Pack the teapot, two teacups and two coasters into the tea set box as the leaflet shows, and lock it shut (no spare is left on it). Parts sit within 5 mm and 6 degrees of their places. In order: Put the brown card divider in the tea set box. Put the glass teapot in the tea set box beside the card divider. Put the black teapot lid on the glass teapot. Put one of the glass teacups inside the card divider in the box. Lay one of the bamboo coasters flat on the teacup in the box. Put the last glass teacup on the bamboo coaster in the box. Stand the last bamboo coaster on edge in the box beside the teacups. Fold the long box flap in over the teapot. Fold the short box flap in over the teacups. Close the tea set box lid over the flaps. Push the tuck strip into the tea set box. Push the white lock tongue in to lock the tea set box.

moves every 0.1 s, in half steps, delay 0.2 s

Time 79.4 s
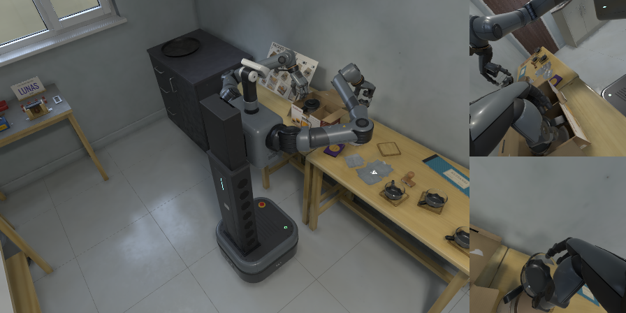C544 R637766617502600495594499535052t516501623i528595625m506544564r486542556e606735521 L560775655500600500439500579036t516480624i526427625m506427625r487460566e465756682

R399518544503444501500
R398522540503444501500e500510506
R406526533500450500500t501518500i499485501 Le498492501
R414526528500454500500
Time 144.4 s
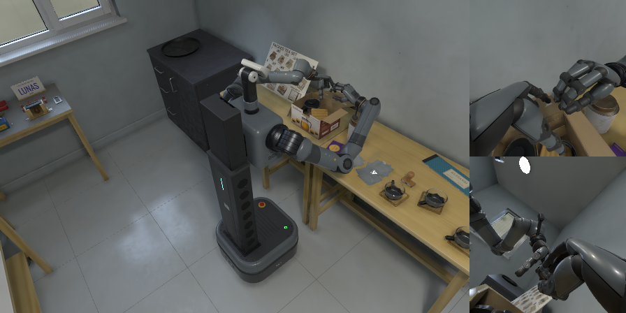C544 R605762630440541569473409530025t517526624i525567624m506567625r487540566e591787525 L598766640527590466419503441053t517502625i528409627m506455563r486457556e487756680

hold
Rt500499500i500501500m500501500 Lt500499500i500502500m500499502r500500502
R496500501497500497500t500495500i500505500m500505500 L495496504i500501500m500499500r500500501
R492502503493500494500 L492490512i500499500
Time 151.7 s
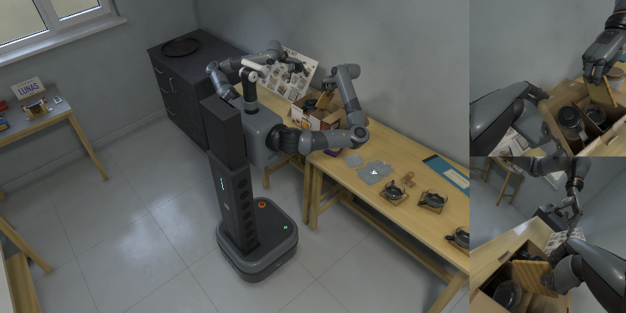C544 R596764634496599516441485579002t517537623i524557624m506555624r487542557e605753527 L560753667515595472412500453070t517513622i529396624m506456574r487460567e446739679

R505504483539516518500 L547492466505490513500
R505506483539516518500 L561490456506486517500
R503506484540516517500 L569488451508482521500
R501504485540516517500 L572486448508482523500
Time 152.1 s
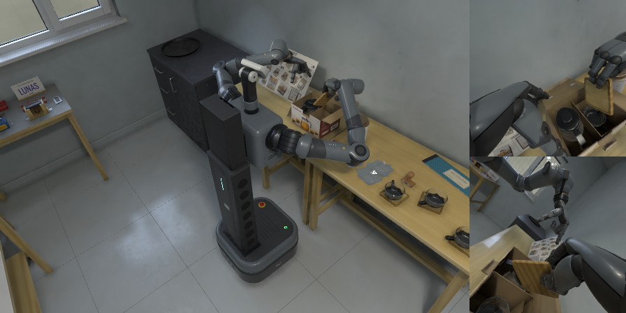C544 R596764632488589544454456577002t517537623i524557624m506555624r486542557e602764512 L566753663510596475415495448070t517513622i529396624m506456574r487460567e458741683

R501504485540516517500 L570486448508482523500
R501506485538516516500e453562460 L565490450509482518500
R501506487538516516500e446564469 L559496452508486516500e595464463
R500504487540516517500e436574483 L549502459505490513500e567456467
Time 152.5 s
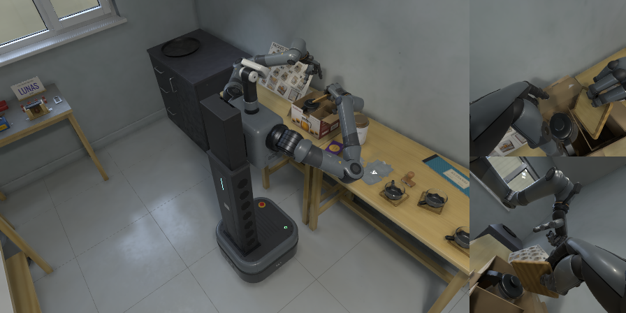C544 R597764629485570570470429564002t517537623i524557624m506555624r486542557e593778500 L581750653496598480424484437070t517513622i529396624m506456574r487460567e487738681

R500504487540516517500 L537508463503492508500e544470475
R500506487538514516500 L526516467e532492482
R498506490535514515500 L520520469
R500504494526512512500 L511516479
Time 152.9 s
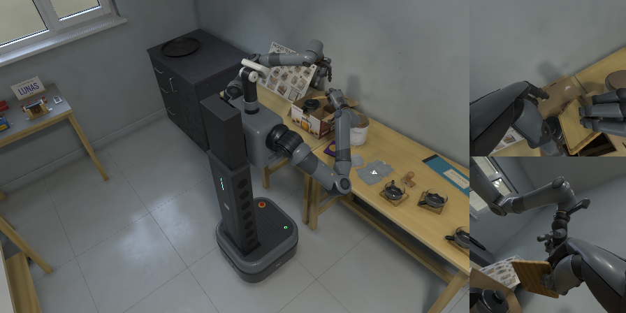C544 R597765627488545588487411543002t517537623i524557624m506555624r486542557e580793496 L591750644488598483432479430070t517513622i529396624m506456574r487460567e504731674

R500502496515506507500 L503506490
R499502498508502504500 L499500498
hold
R500498500502500499500
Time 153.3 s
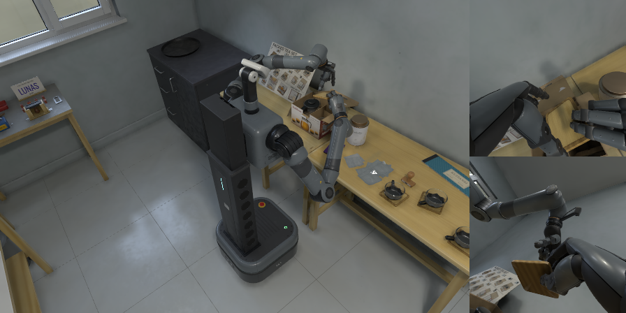C544 R597765625492526596498403526002t517537623i524557624m506555624r486542557e565806500 L594753639488598483432479430070t517513622i529396624m506456574r487460567e507731672

hold
Rt502521492m500488494
hold
L499506498498500501500
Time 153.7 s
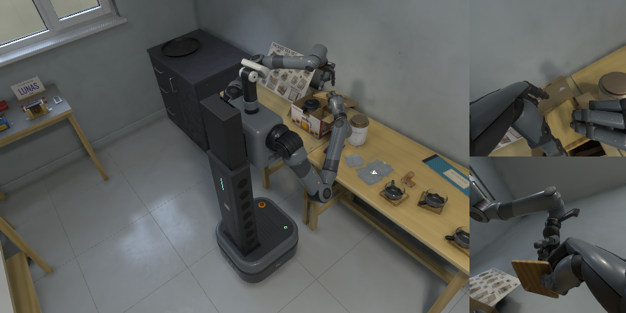C544 R598765625492524597498403524002t517537623i524557624m506555624r486542557e564807501 L594753639488598483432479430070t517513622i529396624m506456574r487460567e507731672

L499516496496498500500
L497524497494496500500
R498500501 L497524497492496501500
L499522496491498499500
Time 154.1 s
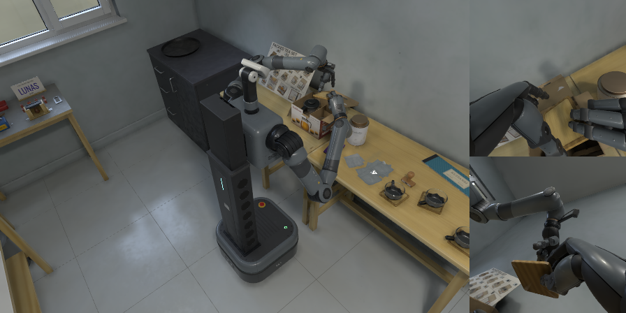C544 R597765625492524597498403524002t517537623i524556624m506554624r486542557e564807501 L594755638488598481432478430070t517513622i529396624m506456574r487460567e507732673

L498522494491498499500
L497516497
hold
hold
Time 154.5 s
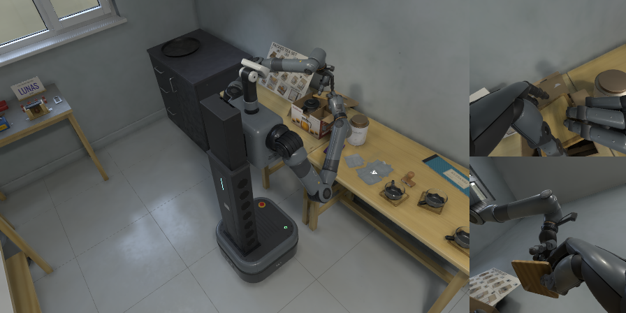C544 R597765625492524597498403524002t517537623i524556624m506554624r486542557e564807501 L594760637489596474434474430070t517513622i529396624m506456574r487460567e506736674

hold
L499504498502500499500
L499510498504500499500
L499512498
L499512498502502499500
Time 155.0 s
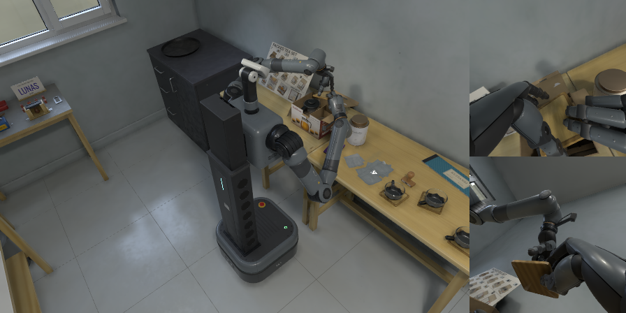C544 R597765625492524597498403524002t517537623i524556624m506554624r486542557e564807501 L594761637489596475434474429070t517513622i529396624m506456574r487460567e505736674

L499510498
L499510498
L499508496
L499508496
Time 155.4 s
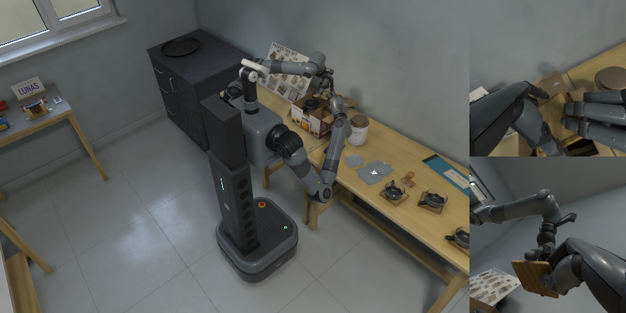C544 R597765625492524597498403524002t517537623i524556624m506554624r486542557e564807501 L594764637490597477433476430070t517513622i529396624m506456574r487460567e505738674

L497504497
L497502497
Li500498499
hold
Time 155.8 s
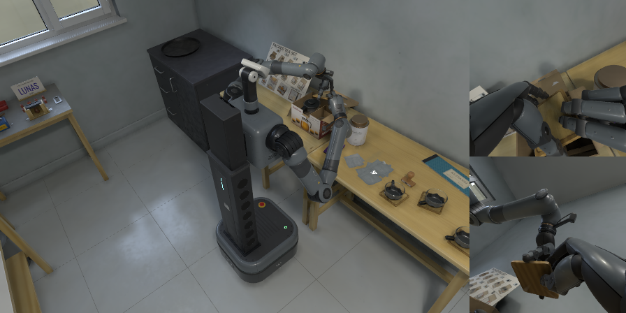C544 R597765625492524597498403524002t517537623i524556624m506554624r486542557e564807501 L593765636490597477433476430071t517513622i529396624m506456574r487460567e505738674

hold
R500500500 L497500499
L497500497498500501500
L497500497i500497499
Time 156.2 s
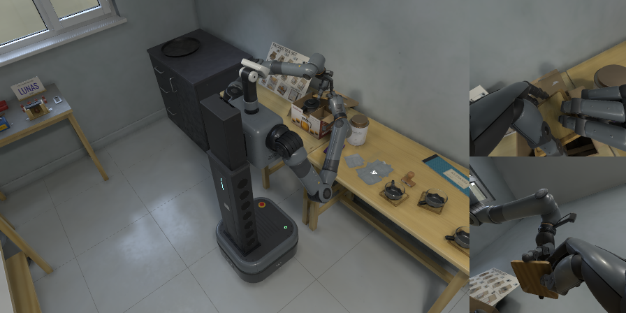C544 R597765625492524597498403524002t517537623i524556624m506554624r486542557e564807501 L593765636490597477433476429071t517513622i529396624m506456574r487460567e505738674

L497500497499500503500
hold
hold
Lt500497501i500502501
